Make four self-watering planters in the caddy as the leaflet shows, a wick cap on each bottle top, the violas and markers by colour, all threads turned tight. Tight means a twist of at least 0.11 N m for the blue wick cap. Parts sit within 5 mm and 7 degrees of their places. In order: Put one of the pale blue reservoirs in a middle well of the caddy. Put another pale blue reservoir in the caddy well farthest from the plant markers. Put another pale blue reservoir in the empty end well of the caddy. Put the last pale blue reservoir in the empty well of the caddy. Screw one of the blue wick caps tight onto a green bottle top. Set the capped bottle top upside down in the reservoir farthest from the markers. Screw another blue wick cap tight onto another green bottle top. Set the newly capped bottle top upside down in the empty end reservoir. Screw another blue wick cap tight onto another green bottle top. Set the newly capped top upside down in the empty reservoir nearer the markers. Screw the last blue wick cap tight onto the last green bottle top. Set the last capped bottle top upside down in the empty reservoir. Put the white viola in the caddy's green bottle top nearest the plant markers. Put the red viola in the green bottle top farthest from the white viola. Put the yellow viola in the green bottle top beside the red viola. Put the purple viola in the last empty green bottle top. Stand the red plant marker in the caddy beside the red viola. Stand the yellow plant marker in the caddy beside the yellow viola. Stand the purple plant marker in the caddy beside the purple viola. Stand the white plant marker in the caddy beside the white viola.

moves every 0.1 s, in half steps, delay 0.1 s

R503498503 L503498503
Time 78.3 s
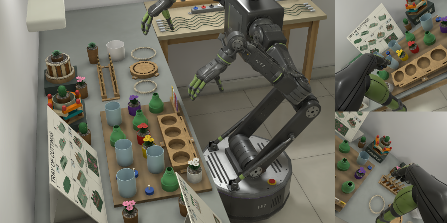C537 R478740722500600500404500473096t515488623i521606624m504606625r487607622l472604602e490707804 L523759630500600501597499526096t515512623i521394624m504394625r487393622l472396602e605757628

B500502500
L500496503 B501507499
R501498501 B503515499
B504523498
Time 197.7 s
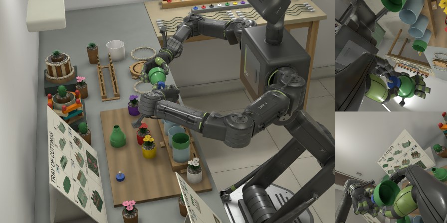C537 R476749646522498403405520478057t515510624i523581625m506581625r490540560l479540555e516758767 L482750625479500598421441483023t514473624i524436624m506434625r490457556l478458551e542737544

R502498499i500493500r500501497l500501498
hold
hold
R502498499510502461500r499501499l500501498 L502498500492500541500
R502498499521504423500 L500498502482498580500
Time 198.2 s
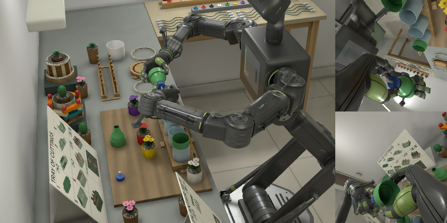C537 R476749645522498402405524478057t515509624i524581626m507581625r490541557l479541552e516759767 L482750625479500598423438484023t514473624i524436624m506434625r490457556l478458551e542737544

R507496498525502407500 L502496500478500596500e547480469
R507500498524500403500t501516499i499494499r500502499e470456472 L502496500476500597500
R505500497523498401500 L502496500475500599500
R502498499523500401500 L500494500475500599500
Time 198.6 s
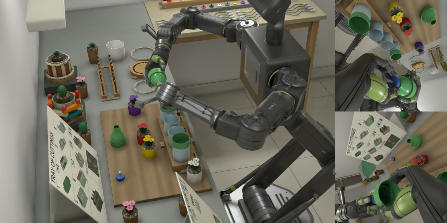C537 R477749645520500402445582488057t515509624i524581626m507581625r490542556l478542551e511748764 L482750625479499598485401496023t515473624i524436624m506434625r490457556l478458551e551734538

R502500499523500401500 L500498500476498597500
R502498499522500403500 L502496500478498597500
R502498499519498414500 L502496500481500586500
R502498499516498428500e475492459 L502496500482500572500
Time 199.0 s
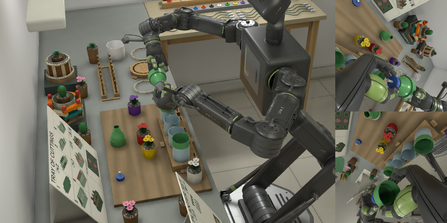C537 R477749645520500402515599503057t515509624i524581625m507581625r490543556l478542551e504744755 L482750625479500598555418511023t515473624i524436624m506434625r490457556l478458551e562737532

R500500498515500434500 L501498502483498566500e521506491
R502500500514500437500 L503498503486498565500e514526493
R502500500513500439500 L505496503486500563500
R500500498513500439500 L503500503485500558500
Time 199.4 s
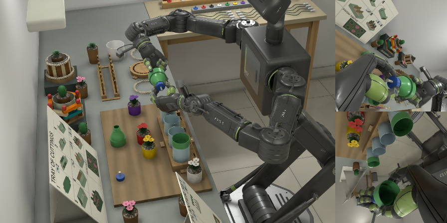C537 R477749645521500402560579513057t515509624i524581625m507581625r490543556l478542551e499743747 L482749625479499598588456518023t515473624i524436624m506434625r490457556l478458551e567740530

R500498498509500455500 L502498500489500545500
hold
L502498500499498506500
R502498500500502500500 L501498502
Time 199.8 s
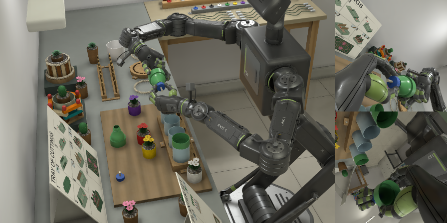C537 R477749645522500402578560517057t515510624i524581625m507581625r490543556l478542551e497745742 L482749625479499598596481520023t515473624i524436624m506434625r490457556l478458551e569751530

hold
Rt502515499m499492499
Rt501507500i500497500m500496500
R501498502t500499500i500501500m501500500
Rt499498500i500502500m500502500
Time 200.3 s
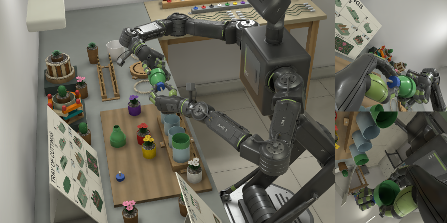C537 R477749645521500402578560517057t516509624i524582625m506581625r490543556l478542551e497745742 L482749625479499598596481521023t515473624i524436624m506434625r490457556l478458551e569752530

Rt500496500i500504500m500504500
R498498516t500489500i500512500m500512500r500498502l500499502 Lt502478493m501513494
R495500538t500485500i500516500m500517500r500499504l500499503
R495498538497500514500t500490500i500512500m500512500r500498507l501497504 L502498500504500484500
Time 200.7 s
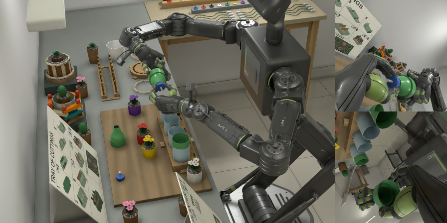C537 R477749646521500402578560517068t515504625i524587625m507587625r490543556l478541551e498745743 L482749625479499598596481521023t514473624i524436624m506434625r490457556l478458551e568752530

R499498520491500535500t500497500i500505500l501499505 L501496502510500461500
R501498504490500549500r500500504 L500494500513500448500
R502498500488500555500i500499500r500500502l500500503 L500498500513500441500e489444503
R502496500487500559500r500500502 L500498500515500434500e482474508
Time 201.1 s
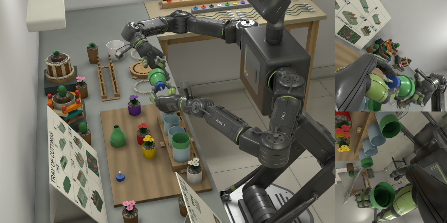C537 R476749651521500402563576513089t515495625i524599626m507599625r490541563l479539557e500745749 L481749625479499598588457519023t514473624i524436624m508434625r490457556l478458551e568742529

R502498500486500563500l500500502 L501498502518500428500
R502498500484500570500r500500502 L503498503519502422500
R501498502482500580500r500499501 L503498503522502411500
R501498502481500586500 L503496503524502403500
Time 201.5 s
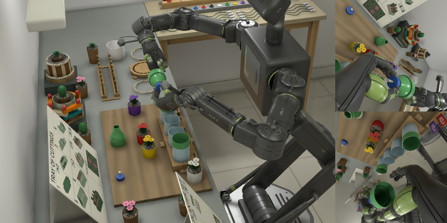C537 R476749651521500402520598504089t515495625i524598625m507599625r490541565l478539559e505745756 L481750625478500598553416512023t514473624i524436624m508434625r490457556l478458551e563738531

R502496500480500588500e536506546 L503498503525500401500t503478493i498510498m499513495
R504498501480500588500 L503498503525500401500
R504498501480500588500 L501500502523502401500
R502500500480502588500 L501500502523502401500e445502538
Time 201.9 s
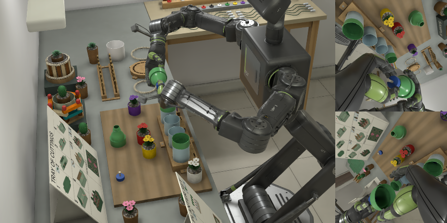C537 R476749651521500402455589490089t515495625i524598625m507599625r490540566l478539559e513747766 L482749625478499598482402495024t515473624i524436625m508434625r490457556l478458551e552735537

R500498500480502588500 L504500501524500403500
R504496501485500568500 L504498501518500426500
R506496501492500533500 L502498500509500465500
hold
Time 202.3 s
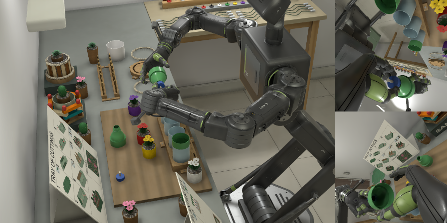C537 R476749651521500402412544481089t515495625i524598625m507599625r490540566l478539559e519752771 L482749625479500598424437484024t515473624i524436625m508434625r490457556l478458551e542737544

R502498499 L504498499502500500500
R502498499500500498500
hold
R500498500
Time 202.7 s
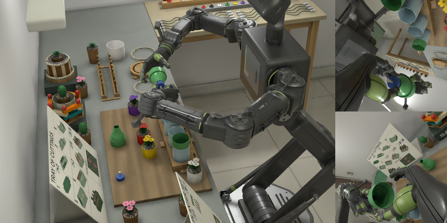C537 R476749651521500402411541481089t515495625i524598625m507599625r490540566l478539559e519753771 L482749625479499598421441483024t515473624i524436625m507434625r490457556l478458551e542738545

hold
hold
R505490495t500503500i500495500m500495500
R507484489502502500500
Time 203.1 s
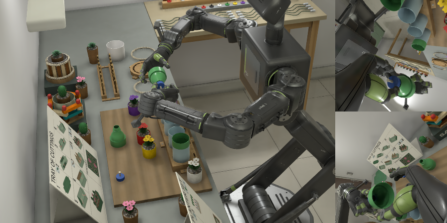C537 R476749651521499402411542481089t515495625i524598625m507599625r490540566l478539559e519753771 L482749625479499598422440483024t515473624i524436625m507434625r490457556l478458551e542738545

R508488475m500495500
R509496465502502500500t500502499i500496500m500495500
R506500475t500503499i500496500m500495500
R504498491i500496500m500495500
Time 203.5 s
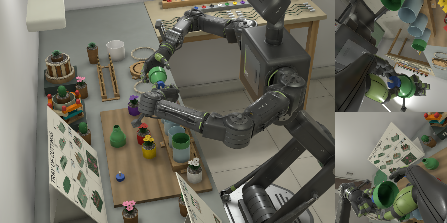C537 R477747647520501402411542483079t515498625i524593626m507593625r490540566l478539559e515753768 L482749625479499598422440483024t515473624i524436625m507434625r490457556l478458551e542738545

Rt500505500i500496500m500495500
Rt500506500i500496500m500495500
Rt500506500i500495500m500495500
Rt500506500i500495500m500495500
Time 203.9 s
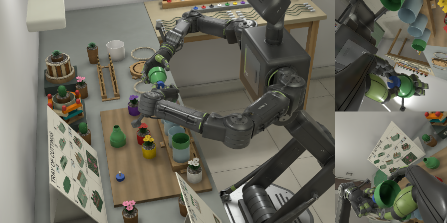C537 R477747645519501402411542483068t515503624i524587626m507586625r490540566l478539559e515754767 L482749625479499598422440483024t515473624i524436625m507434625r490457556l478458551e542738545

Rt500506500i500495500m500495500
R502498500501500496500t500501500i500495500m499500500 L502498500500500502500
R500500500508500467500t500502500i500499500m500499500 L504498501498500510500
R499500498515498434500t500508500i499498500m500496499r500500499e478482480 L504498501495500519500
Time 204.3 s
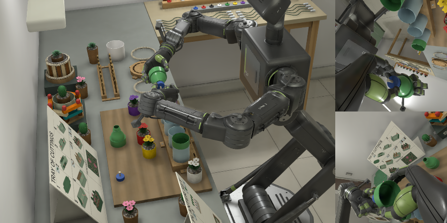C537 R477747645519501402411543483061t515507624i524583626m506583625r490540566l478539559e514754767 L482749625479499598422440483024t516473624i524436625m507434625r490457556l478458551e542738545

R500500498519498416500t501516500i499495500m500493499r500500497l500500497 L504496501494500525500
R502498499522498404500t502519499i499493499m500492498l501500497 L502496500493500527500
R504498499524500397500t502517499m500492499r500500497 L502496500493500529500
R504498499525502393500t502517498i500492499m500491498r500500497l501501498 L502496500492500531500
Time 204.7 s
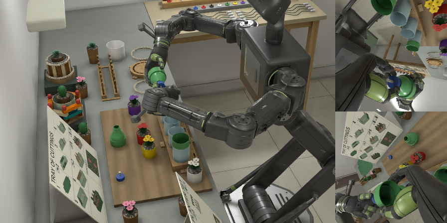C537 R476748645521501402452587490058t515509624i524582626m506583625r490540563l478539557e509749761 L482749626479499598433427485024t517473624i524436625m507434625r490457556l478458551e544737543

R502500499525502393500l501501498 L502498500492500531500
R502500499525500393500t501516499r500500497l500500498 L502498500493500529500
R502500499525500393500r500500497l500500498 L502496500493500529500
R504498499525502393500e475502444 L502496500492500531500e515492491
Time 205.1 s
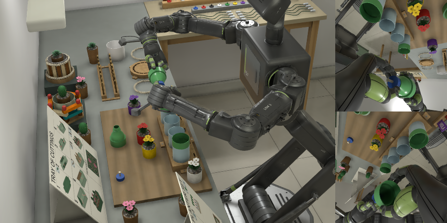C537 R477748645521500402530595507057t515510624i524581625m507582625r490540560l479540555e501747749 L482749626479499598452413489024t517473624i524436625m507434625r490457556l478458551e547736541

R504500499521502415500r500501498l500501498 L502498500494500525500
R504498501511500457500
hold
Rm499492499r499501499l500501499
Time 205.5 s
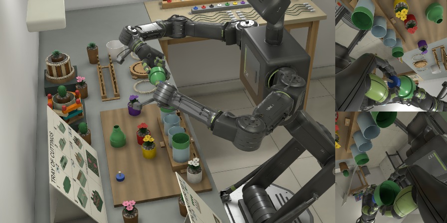C537 R477748645521501402578560517057t515510624i524581625m507582625r490541558l479541552e497748741 L482749625479499598467406492023t517473624i524436625m507434625r490457556l478458551e550735539

hold
L502498500496500509500
Rr500501499l500500499 L502498500493500529500
R502498500500500498500 L502496500489500543500
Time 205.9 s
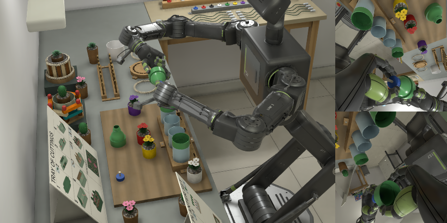C537 R477748645521501402578560517057t515510624i524581625m506582625r490541557l478542551e497748741 L481749625479500598470405493023t517473624i524436625m507434625r490457556l478458551e550735539

L502496500488500548500
L502496500488500548500
L502498500488500547500t500478493i498510496m498512495e524498487
L502496500488500548500
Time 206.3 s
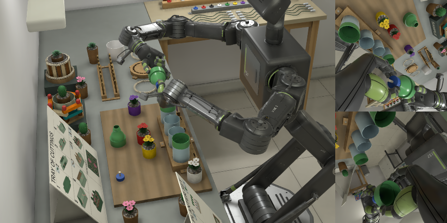C537 R477748645521501402579559517057t515510624i524581625m506582625r490542556l478542551e497748741 L481749626479499598504400500023t517473624i524436625m507434625r490457556l478458551e555736535

L502496500488500548500
Rt503516499r500501500 L502496500490500539500t498478493
L502496500495498519500
R502498500500500500500 L502498500500500500500t496479493m501511496
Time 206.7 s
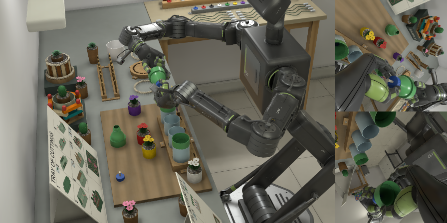C537 R477748645521501402579560517057t514510624i524581625m506582625r490542556l478542551e497748741 L482749625480499598537407507023t519473624i523435625m505435625r490457556l478458551e560737533

Rt505516499i498493500
hold
Lt495479493
hold
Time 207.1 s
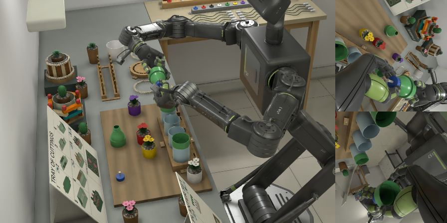C537 R477748645521500402578560517057t515510624i524581626m506582625r490543556l478542551e497748741 L481749625480499598536407507023t518473624i523435625m506435625r490457556l478458551e560737533

Lt495480494i499510497m500510496
Lt497490498i500505499m500505498
Lt500501500i500499500m500499500
Lt500502500i500497500m500498500
Lt500504500i500495500m500496500
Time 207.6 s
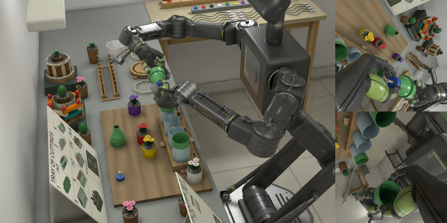C537 R477748645521501402578560517057t516510625i523581626m506582625r490543556l478542551e497748741 L481749625480499598536407507025t519474624i523435625m506434625r490457556l478458551e560737533

Rt500516499 Lt498510500i500490500m500489500r500501502l500501502
Lt497509500i500491500m500488500r500501504l500501503
Lt497506500m500493500r500503505l501502506
Li500497500r500501506l500501504
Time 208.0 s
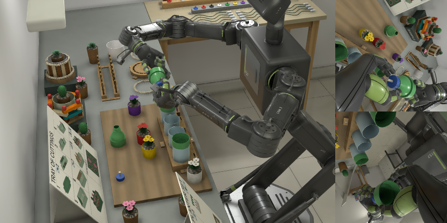C537 R477748645521501402579560517057t517510625i523581626m506582625r490543556l478542551e497748741 L481749625480499598537407507042t517482624i523426625m506424625r490458558l478459552e560737533

Rt499516498i500492499 Lt499500500r500500504
Lr500499503l500500502
R501498504499500506500 L504498493r500500502
R501498511496500516500 L508498477r500500502
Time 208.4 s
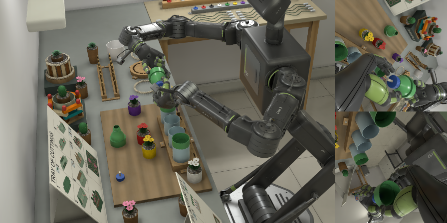C537 R477748645521501402579559517057t517510625i524581626m506582625r490543556l478542551e497748741 L481749625480499598537407507046t516484624i523423625m506422625r490459563l478460557e560737533

R501496513499498531500 L506498458494500500500l500500501
R502494515503496546500 L502496441485500502500r500501501
R505494512510494558500t499516499 L487492435467502506500l501500501
R509492506517490562500 L468490438448504512500
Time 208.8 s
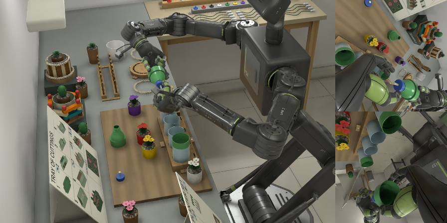C537 R477748647521505402563575518057t516510624i524581625m506582625r490543556l478542551e498745744 L482749617480504598537408512046t516484624i523423625m506422625r490459565l478460558e565737531

R510490502525486564500 L449490448431508514500
R513490499531484564500 L436494459418512514500l500501501e433432545
R515492498534480562500 L428508465410518513500e426430558
R516492496534474562500 L426522467409522510500
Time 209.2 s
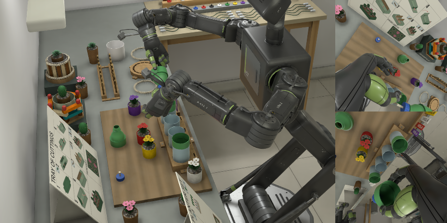C537 R479747648522533408520591538057t515510625i524581625m506582625r490543556l478542551e498735744 L472749604483547586549428549046t516484624i523423625m506422625r490460566l479460559e556727536

R516496496533470558500 L428540467412526505500
R516500494533466556500 L427554469413530501500
R516508492534462552500e501454465 L427564469419532500500e430488573
R516514492535460548500 L431570470428534498500e440500567
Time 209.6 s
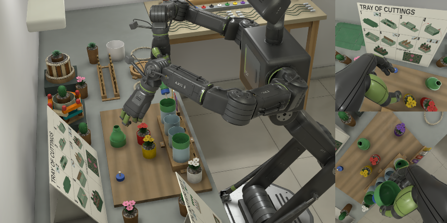C537 R481748647518564426470576558057t515510625i524581625m506582625r490543556l478542551e498724737 L456759595493590542565472571046t516484624i523423625m506422625r490460566l479461560e540719551

R516516492536456546500 L441576473445530497500
R518520492539452543500 L452584478464524497500
R519522490538450536500 L469588484480518499500
R517522488539448533500e507462463 L484588492489510501500
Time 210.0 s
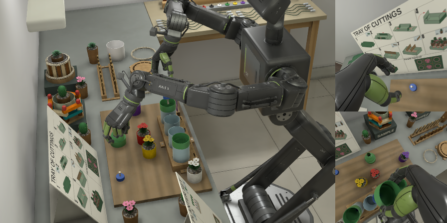C537 R484753647512587453429541558057t515510625i524581625m506582625r490543556l478542551e498716729 L442776588500600504579498561046t516484624i523423625m506422625r490460566l479461560e530722562

R517524490539444526500e511460466 L494574499
R518524492537442524500 L500550502
R518532494532442518500 L501528502
R516538496526444513500
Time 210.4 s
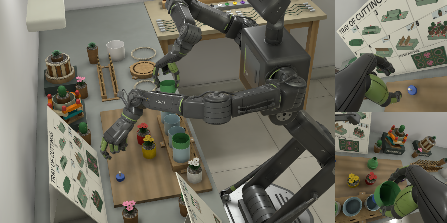C537 R487759645505599485405509529057t515510625i524581625m506582625r490543556l478542551e499709722 L440792586500600500582501557046t516484624i523423625m506422625r490460566l479461560e527730563

R513552497515454506500
R511570499508466502500
R506580501502480500500
R503584503499492498500
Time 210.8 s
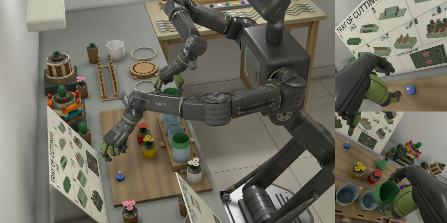C537 R489771645501600500400501495057t515510625i524581625m506582625r490543556l478542551e497714721 L440794586499600500582501557046t516484624i523423625m506422625r490460566l479461560e527731563

R503570503
R504548501
R502526500
hold
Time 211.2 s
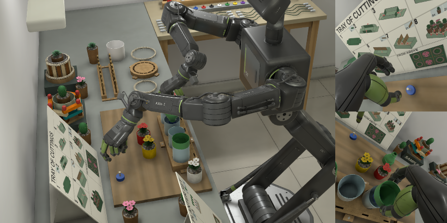C537 R489787645502600499400502492057t515510625i524581625m506582625r490543556l478542551e494723720 L440794586499600500582501557046t516484624i523423625m506422625r490460566l479461560e527731563

R502498500
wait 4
R501498502
hold
hold
hold
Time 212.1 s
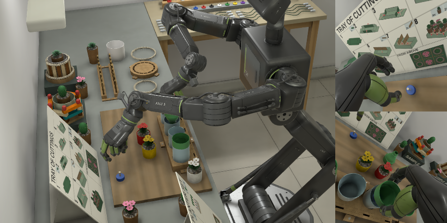C537 R489788645502600499400502492057t515510625i524581625m506582625r490543556l478542551e494723720 L440794586499600500582501557046t516484624i523423625m506422625r490460566l479461560e527731563

R500500500
R497502497
R497506497
R500508498
R502508500
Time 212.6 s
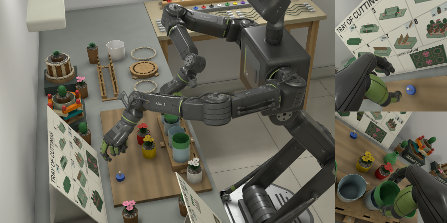C537 R489789644502600499400502492057t515510625i524581625m506582625r490543556l478542551e494724720 L440794586499600500582501557046t516484624i523423625m506422625r490460566l479461560e527731563

R501510502
R501510502
R502510500
R502508500
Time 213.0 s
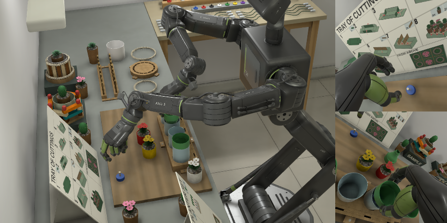C537 R489792644502600499400502492057t515510625i524581625m506582625r490543556l478542551e493725719 L440794586499600500582501557046t516484624i523423625m506422625r490460566l479461560e527731563

R502508500
R502508500
R502510500
R501508502
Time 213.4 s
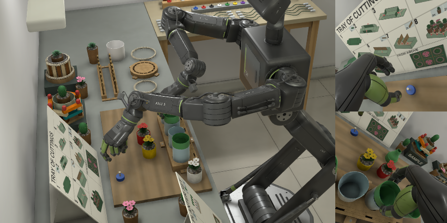C537 R489794644502600499400502492057t515510625i524581625m506582625r490543556l478542551e493727719 L440794586499600500582501557046t516484624i523423625m506422625r490460566l479461560e527731563

hold
hold
L507512504500502498500
L510528509t500493499i500502500m500503499l500500499
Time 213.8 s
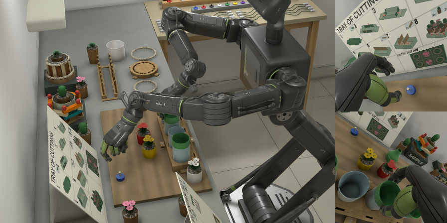C537 R489795644502600499400502492057t515510625i524581625m506582625r490543556l478542551e493727719 L440794586499600500582501557046t516484624i523423625m506422625r490460566l479461560e527731563

L508548508t499498500m500502500l501500500e495518505
Rt499516498i499493499m501493499 L505562505t500492499i500504500m500504499r500500499l500500499
L503568503t500502501i500499501m500499501r500499500l500500501
L501568502i500500501m500500501
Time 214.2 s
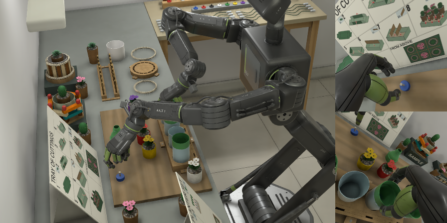C537 R489795644502600499400502492057t515509624i524581625m506582625r490543556l478542551e493727719 L441806587500600500582500557038t515479624i523426625m506425625r490460565l479461559e526735563

L502562500i500499500r500500501
L504552501t500501500
L504534501
L501518502
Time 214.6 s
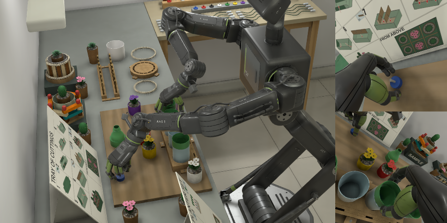C537 R489795644502600499400502492057t514509624i523581625m507582625r490543556l478542551e493727719 L442819588500600500582500557042t515482624i523425625m506425626r490460566l478461560e525743564

L502506500
Rt501517499
L502498500
hold
Rt501512499i500495500m500495500 Lt500495500i500504500m500506499
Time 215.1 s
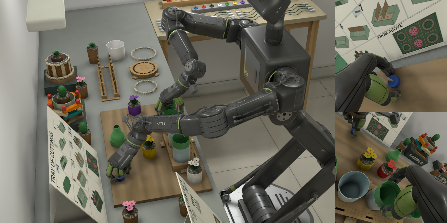C537 R489795644502600499400502492057t514510624i523581625m507582625r490543556l478542551e493727719 L441821587500600500582500557042t515481624i523425625m506425626r490460566l478461560e525745565

Rt500504500i500498500m500498500
Rt500499500i500501500m500501500 Li500504500
Rt500497500i500503500m500503500 Lt500496500i500504500m500504500
Rt500496500i500505500m500505500 Lt500496500i500504500m500504500
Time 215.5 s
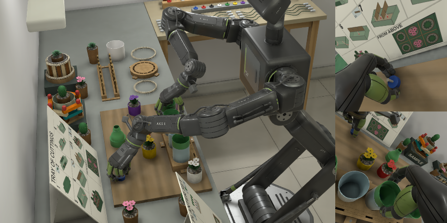C537 R489795644502600499400502492060t514507624i524582625m507583625r490543556l478542551e493727719 L441821588500600500582500557032t515477624i523429625m506430625r490460566l478461560e525745565

Rt500491500i500512500m500510500r500499502l500499504 Li500504500m500504500
R502498500t500493500i500509500m500508500r500498506l500499503 Lt500501500i500504500m501500500
Rt501497500i500505500m500505500r500499504l501498506 Li500504500
Rr500499503l501500503 Li500504500m500499500
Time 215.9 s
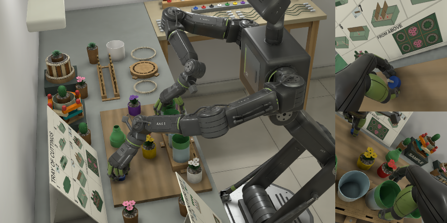C537 R489795644502600499400502492078t514500624i524592625m507592625r490541560l478541554e493728719 L441821588500600500582500557028t515476625i523434625m506432625r490460566l478461560e525745565

Rr500500502l500500503 Lt500495499i500501500m500502500l501500499
Rt500501500l500500502 Lt501487497i500503499m499505498r500500497l501500498
Rr500500502 Lt501486497l501500497
R502496500r500500502 L501496502i499505498m500505498r500500497
